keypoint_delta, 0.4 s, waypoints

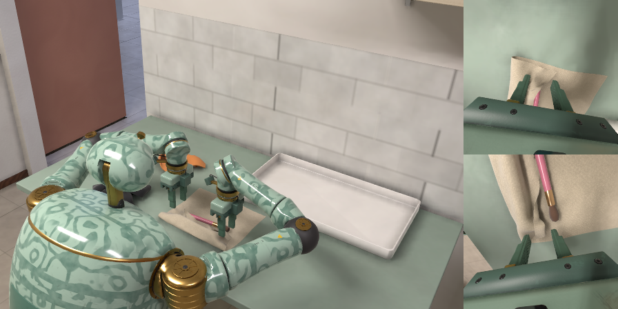R 8 924 1144, 0 100 -1, 57 1 82, 42. L -156 923 1282, -1 100 0, 57 0 82, 42. Base. Camera 972, 1 50 87, 100 -2 0

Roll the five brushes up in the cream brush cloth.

R502521502503500504498499496 L510522506498500501498500501 B500500500
